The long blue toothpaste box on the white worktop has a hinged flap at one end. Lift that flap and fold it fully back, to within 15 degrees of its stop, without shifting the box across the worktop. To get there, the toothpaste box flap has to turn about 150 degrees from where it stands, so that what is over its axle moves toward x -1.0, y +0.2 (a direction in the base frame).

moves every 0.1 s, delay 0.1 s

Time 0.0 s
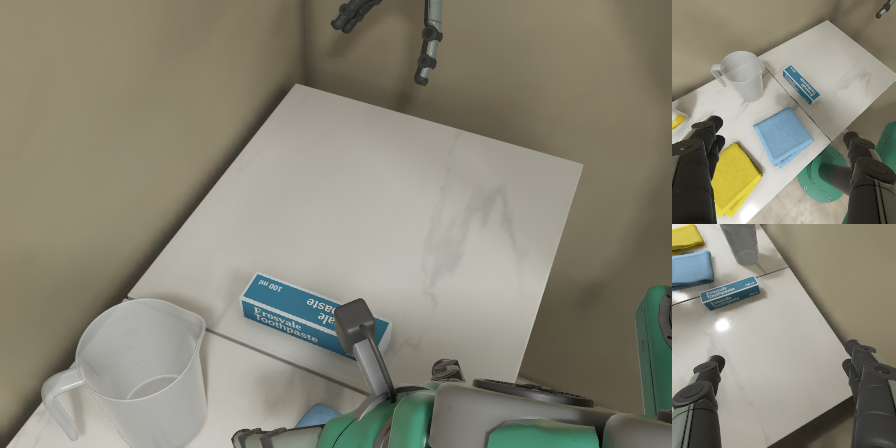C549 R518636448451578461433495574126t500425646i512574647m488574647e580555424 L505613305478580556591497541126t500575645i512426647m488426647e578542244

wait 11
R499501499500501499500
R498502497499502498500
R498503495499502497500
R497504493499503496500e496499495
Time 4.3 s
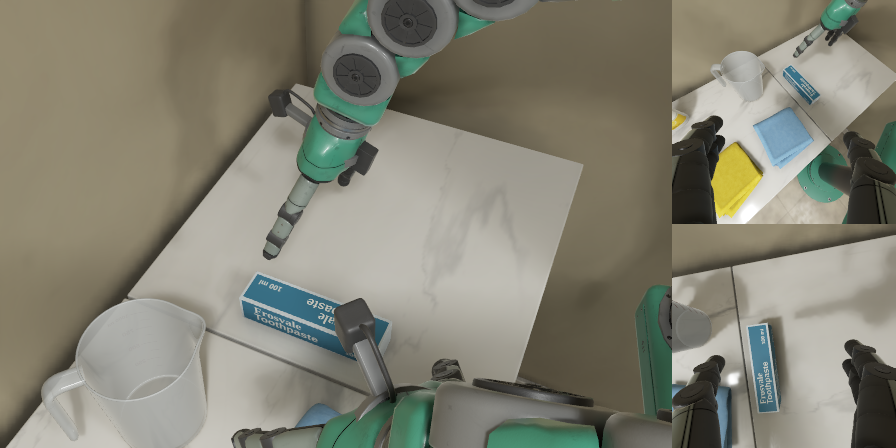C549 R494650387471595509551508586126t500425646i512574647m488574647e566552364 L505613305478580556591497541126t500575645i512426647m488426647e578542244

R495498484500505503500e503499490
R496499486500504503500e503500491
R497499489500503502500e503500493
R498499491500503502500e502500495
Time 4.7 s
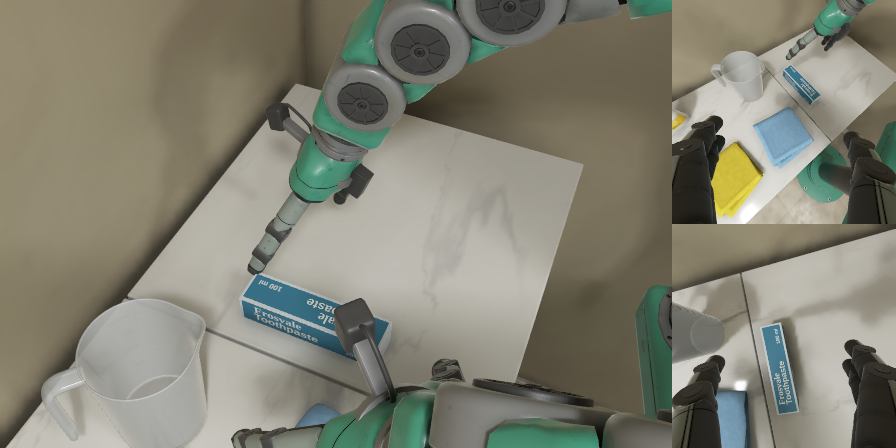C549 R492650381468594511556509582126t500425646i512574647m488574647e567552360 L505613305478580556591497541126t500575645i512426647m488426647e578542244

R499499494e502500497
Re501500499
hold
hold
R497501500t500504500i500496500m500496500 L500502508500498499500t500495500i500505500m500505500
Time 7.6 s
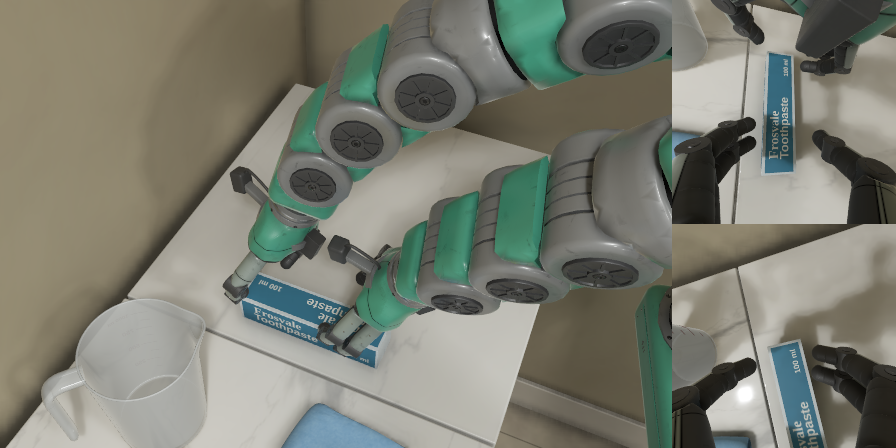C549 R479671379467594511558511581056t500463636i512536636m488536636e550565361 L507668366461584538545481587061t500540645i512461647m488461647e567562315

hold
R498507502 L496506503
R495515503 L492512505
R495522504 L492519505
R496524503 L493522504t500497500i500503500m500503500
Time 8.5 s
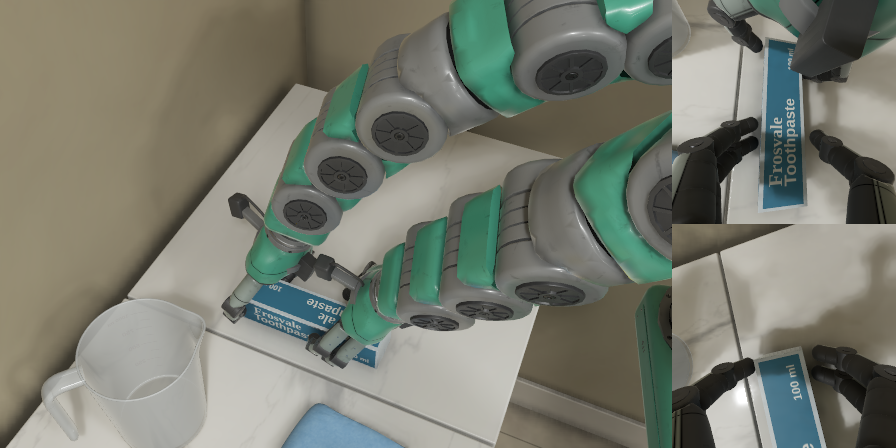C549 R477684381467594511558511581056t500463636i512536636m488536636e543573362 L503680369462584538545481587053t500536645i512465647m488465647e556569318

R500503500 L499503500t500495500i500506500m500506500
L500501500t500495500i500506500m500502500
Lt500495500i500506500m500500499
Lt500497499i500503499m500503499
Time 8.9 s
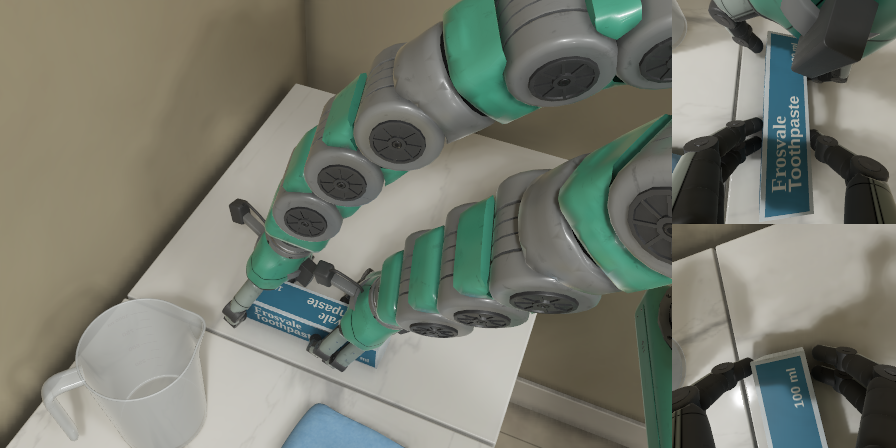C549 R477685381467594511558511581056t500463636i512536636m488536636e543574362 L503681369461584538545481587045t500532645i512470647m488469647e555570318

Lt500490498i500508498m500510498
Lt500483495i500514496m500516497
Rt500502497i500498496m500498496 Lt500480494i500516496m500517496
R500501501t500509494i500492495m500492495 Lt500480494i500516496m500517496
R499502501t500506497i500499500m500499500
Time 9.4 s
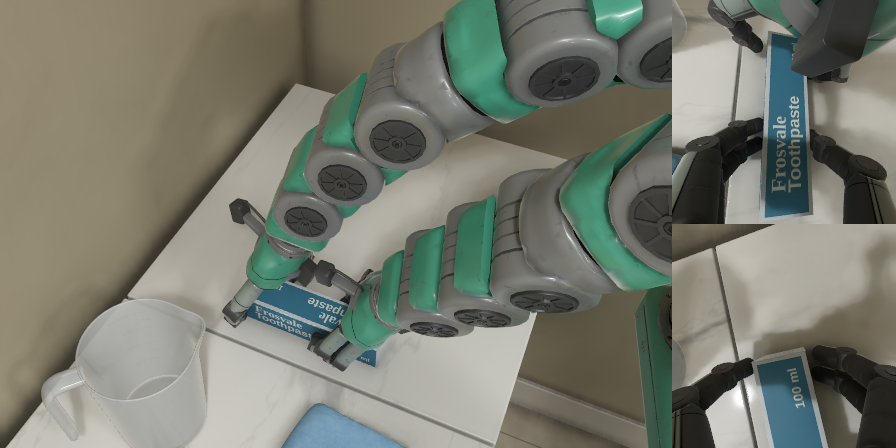C549 R477685381467594511558511581051t500465633i512533633m488533633e543574363 L503681369461584538545481587041t500529645i512472647m488471646e555570318

R499503501i500498501m500498501
R499504501t500504500i500497501m500496501
Rt500507498i500493498m500492498
R499502500
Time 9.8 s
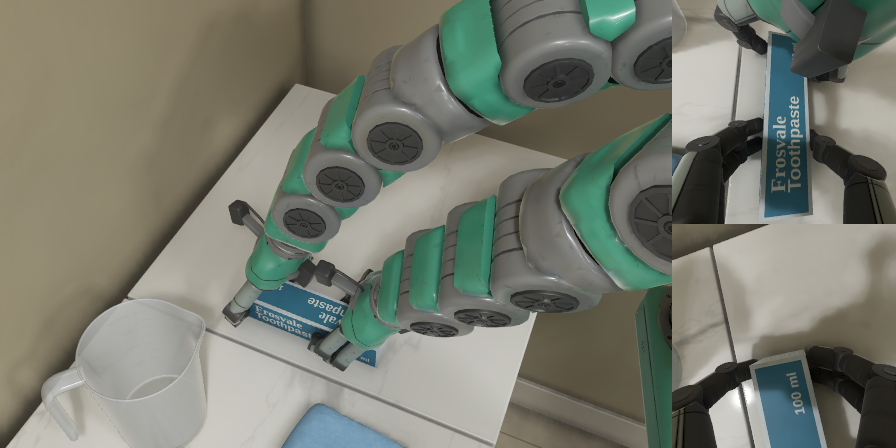C549 R477686381467594511558511581044t500470632i512529634m488532634e542574363 L503681369461584538545481587041t500529645i512472647m488471646e555570318

R498501500t500507497i500496497m500493497
R497501501500500500500i500495495m500491495
R496501502t500512494i500491495m500487494
R495500502t500511495i500492496
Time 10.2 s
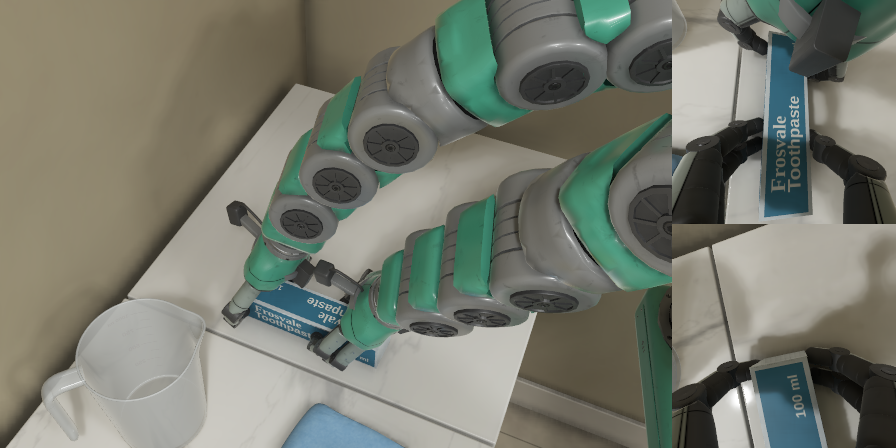C549 R477686382468594511558510581042t500470630i512527631m488531632e541575363 L503681369461584538546482587041t500529645i512472647m488471646e555570318

R494499502i500493498m500488497
R493499503
R492500504
R491500505
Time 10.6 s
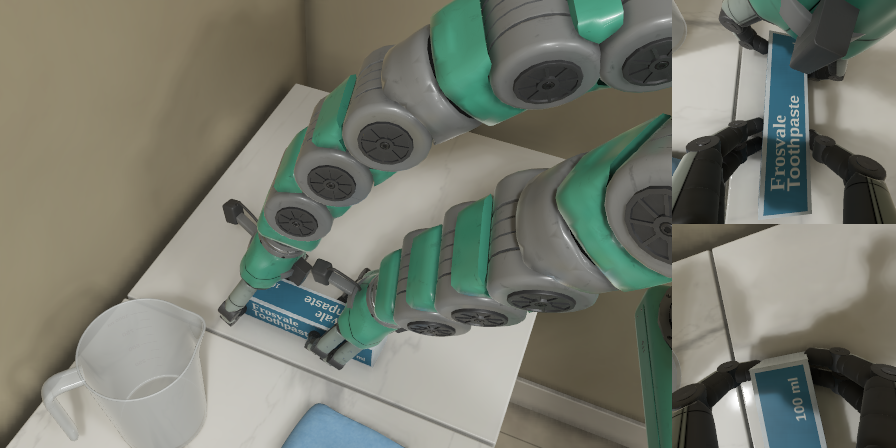C549 R475686382468594511558510581041t500471630i512527631m488531631e540575364 L502681369461584538546482587041t500529645i512472647m488470647e554570318

R491500505
R492500504
hold
R498501501500500500500i500496498m500492497
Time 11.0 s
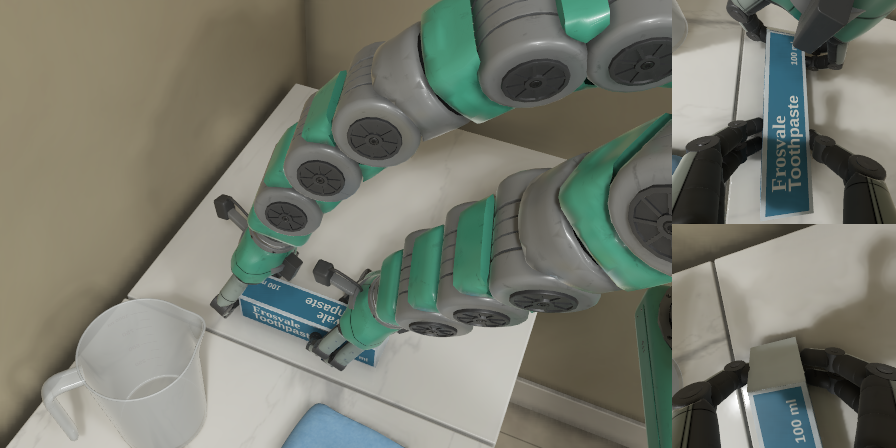C549 R472686384467594511558510581028t500479627i512522629m488526630e539576365 L502681369461584538545482587041t500529645i512472647m488470647e555570318

Rt500501500i500498499m500494498
Rt500499501i500500501m500495499
hold
R500500504t500497501i500503501m500498500
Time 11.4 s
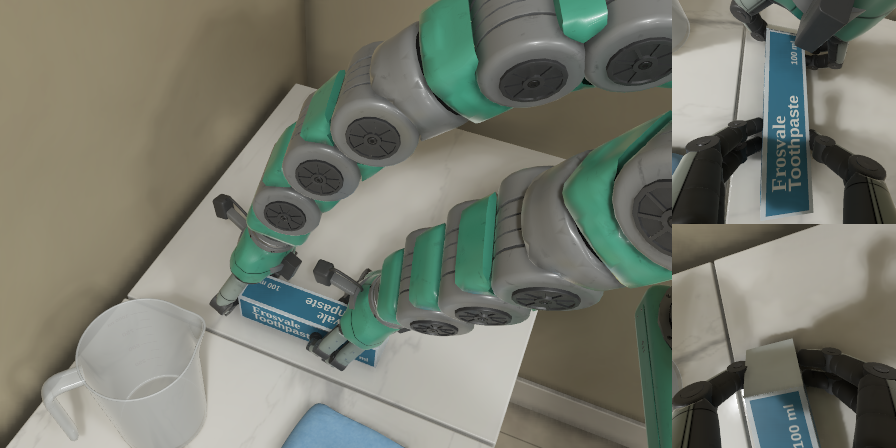C549 R472686384467594511557510581025t500480627i512520629m488524630e538576365 L502681369461584538545482588041t500529645i512472647m488470647e556570319

R501500507t500493502i500506501m500502500
R499499507t500491502i500508501m500505501
R496497505t500492502i500507501
R495494503t500494501
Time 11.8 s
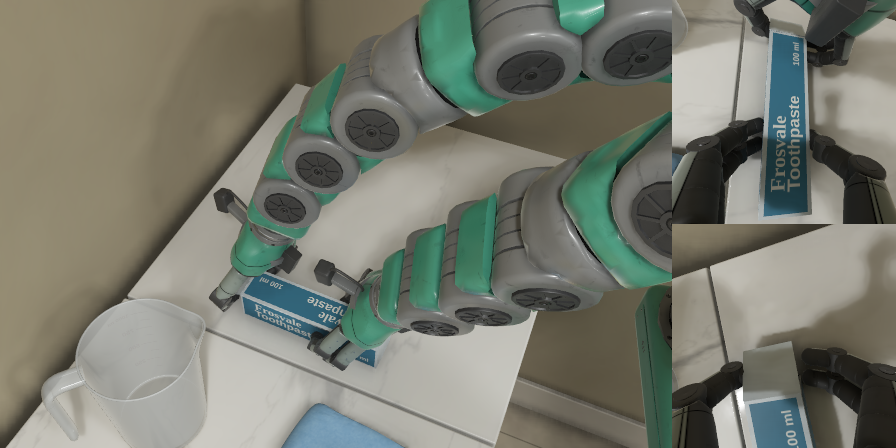C549 R472685387467594511557510581038t500472629i512527630m488527630e538576367 L503681369461584538545482587040t500529645i512472647m488471647e555570318

R495492503t500496500
R496490502t500497500
R498489501
R500489500
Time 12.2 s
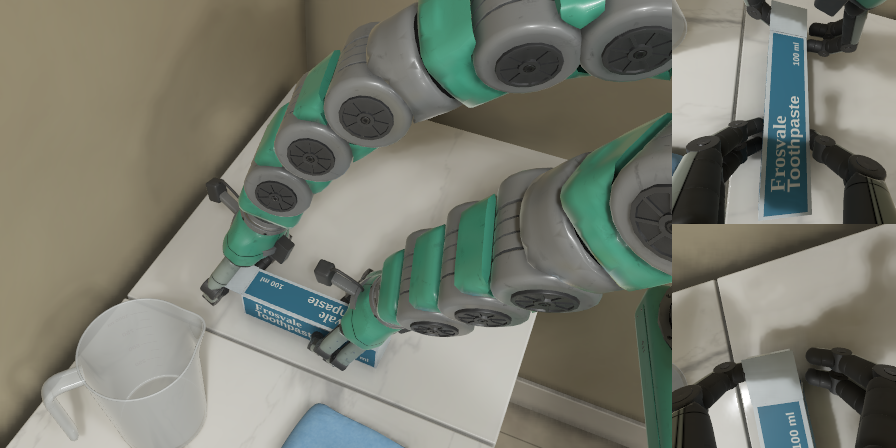C549 R470682388467594511557510581044t500468630i512529630m488528631e538574368 L503681369461584538546482587040t500529645i512472647m488471647e555570318

R501490499t500501500
R502490499
R503491498
R503492498t500502499
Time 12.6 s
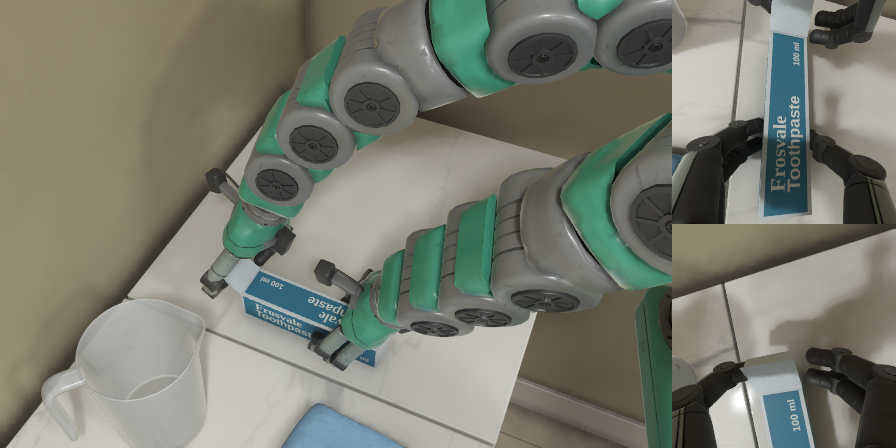C549 R471678387467594511558510581044t500468630i512529630m488528631e540572367 L503681369461584538546482587040t500529645i512472647m488471647e555570318

R502494498t500502499
R502496499t500502499
Rt500502499
hold
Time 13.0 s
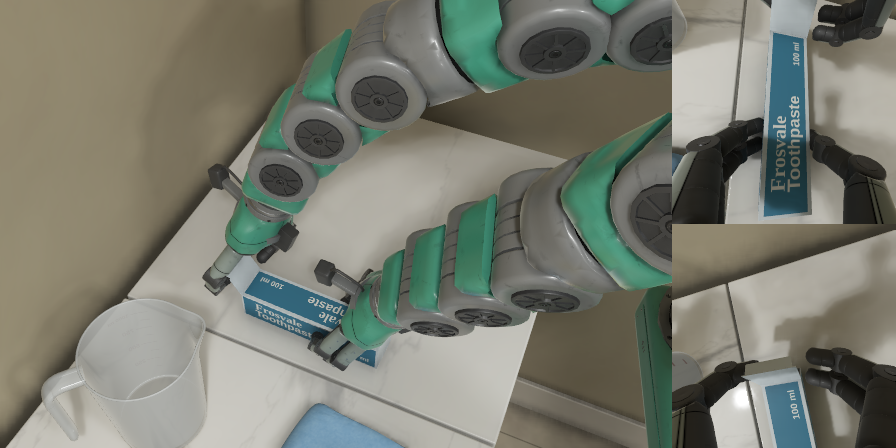C549 R472676387467594511558510581042t500469630i512529630m488528631e542570366 L503681369461584538546482587040t500529645i512472647m488471647e555570318

Rt500502499
Rt500502500
hold
hold
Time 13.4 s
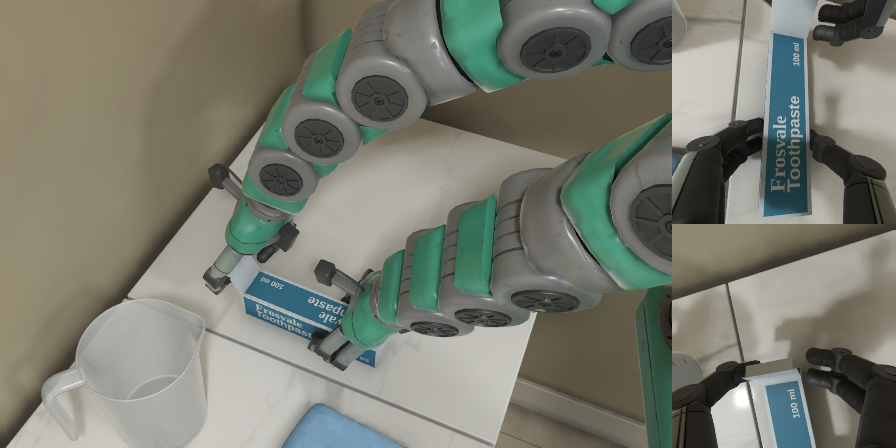C549 R472676387467594511558510581041t500470629i512529630m488528631e542570367 L503681369461584538546482587040t500529645i512472647m488471647e555570318

hold
R499499498t500498500i500503500m500503500 Lt500485496i500512497m500512497
R497499497t500493506i500508507m500508507 Lt500495499i500504499m500504499
R497500496t500486513i500513514m500513513 Lt500501500i500499500m500499500
R498500496t500479516i500512514m500512514 Lt500501500i500499500m500499500
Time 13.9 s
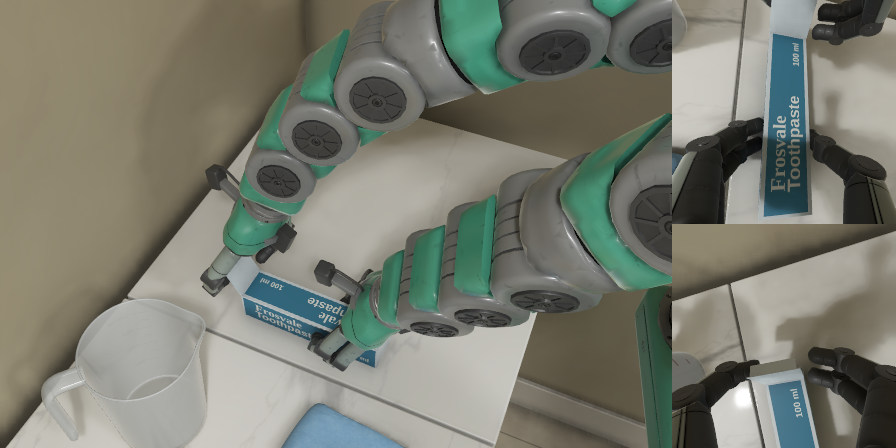C549 R471676386467594511557510581049t500467632i512533634m488533634e542570366 L503681369461584538545481587042t500530645i512472647m488470647e555570318

R499499496t500482510i500514509m500514509 L500499500t500501500i500498500m500498500
R500497497t500489504i500512504m500512504 L500497500t500502500i500498500m500498500
R501492499i500509502m500509502 L500490500t500505500i500493500m500494500
R502484500 L502482498t500512500i500489500m500490500
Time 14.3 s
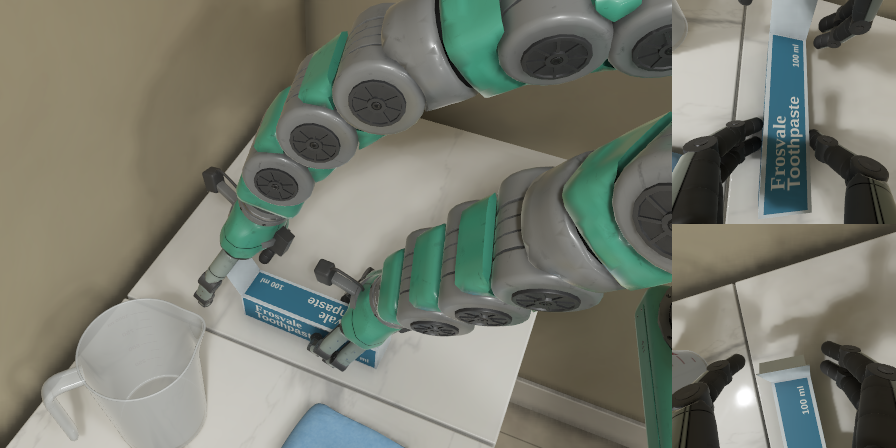C549 R471675384467594511557510581086t500447646i512550646m488550646e542570365 L503680369461584538545481587047t500533646i512469647m488468647e555569318

R505474500t500499499 L506471494t500516500i500484500m500485500
R507466499t500499500 L512464489t500518500i500482500m500483500
R511464499 L518465483
R516466499 L522469478499500500500
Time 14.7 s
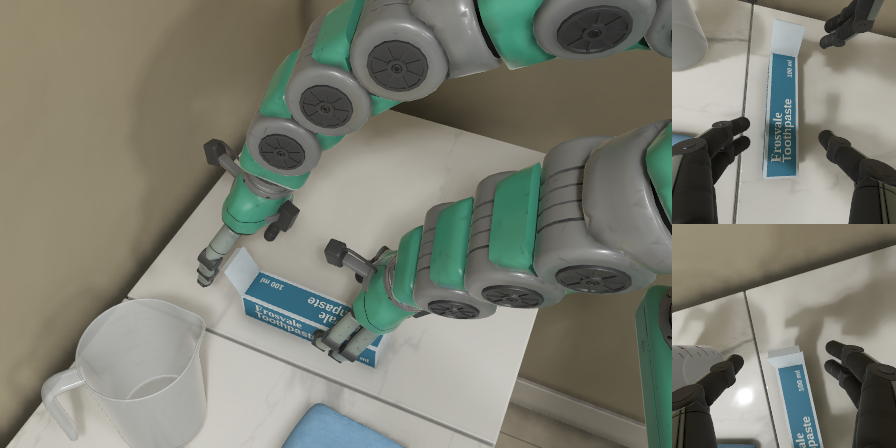C549 R473663384467594511557511581090t500446645i512553647m488553647e547564364 L506667365461584538545481587080t500550646i512452647m488452647e565562315

R518469498 L524475477
R519474498 L523481477
R517482499 L519488481
R513488499e514490501 L514492487
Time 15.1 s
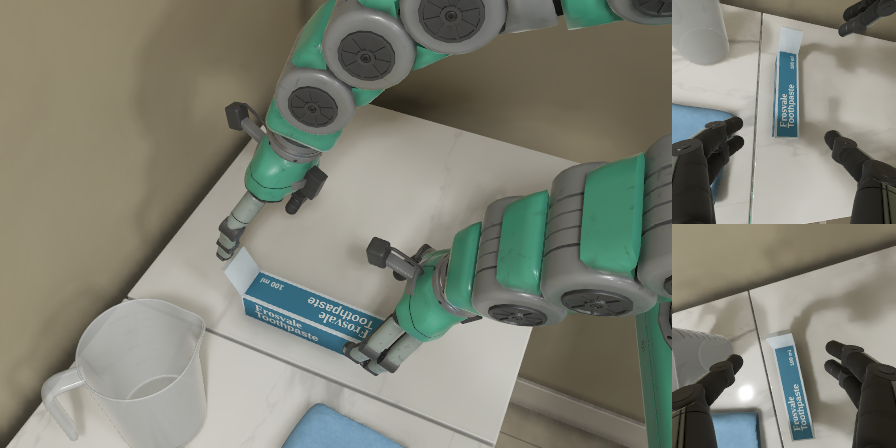C549 R481650383467594511557511581090t500446645i512553647m488553647e557556362 L516657355460584538545482587089t500554646i512447647m488447647e580555306

R506494499 L508496494
L502500498
hold
hold
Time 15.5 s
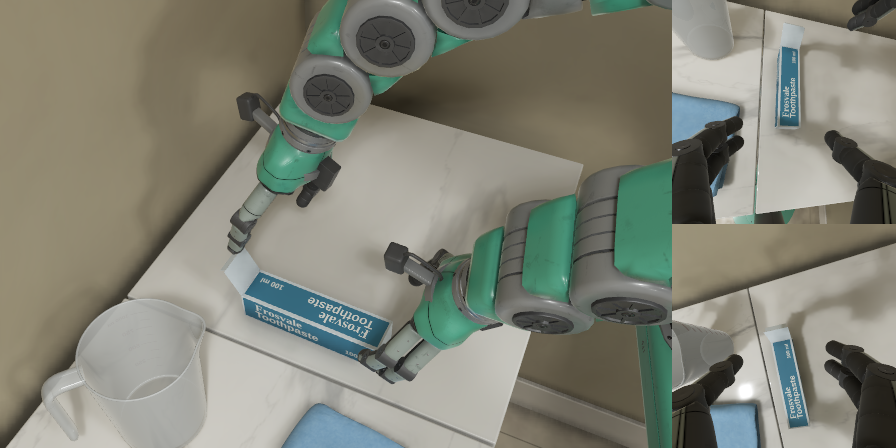C549 R483648383467594511557511581090t500446645i512553647m488553647e561553363 L519655353461584538545482587089t500554646i512447647m488447647e585553303

R500500500 L500500500
hold
hold
hold
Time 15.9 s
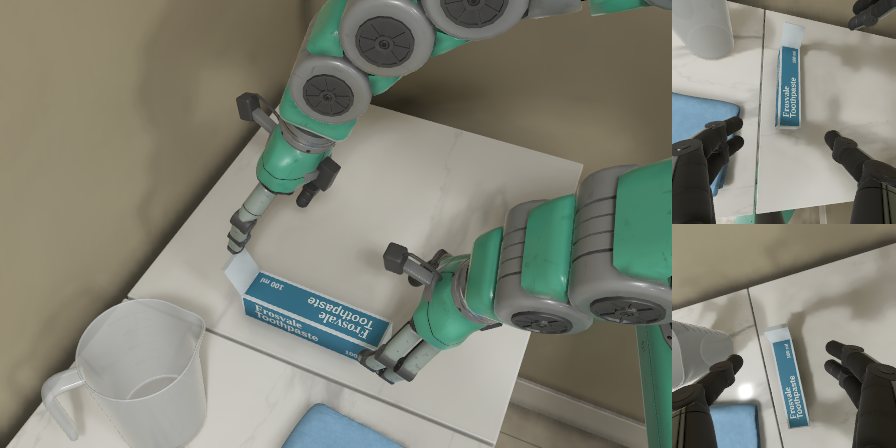C549 R483648383467594511557510581090t500446645i512553647m488553647e561553363 L519656353461584538545482587089t500554646i512447647m488447647e585553303

hold
hold
hold
hold
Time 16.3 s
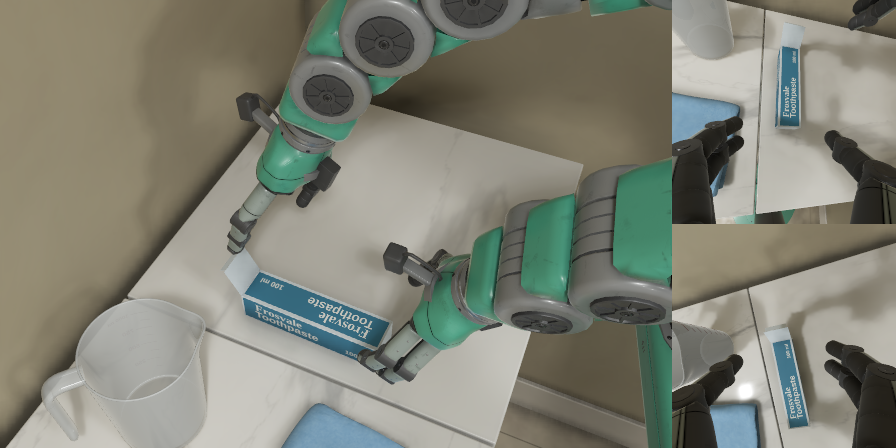C549 R483648383467594511557510581090t500446645i512553647m488553647e561553363 L519656353461584538545482587089t500554646i512447647m488447647e585553303

done
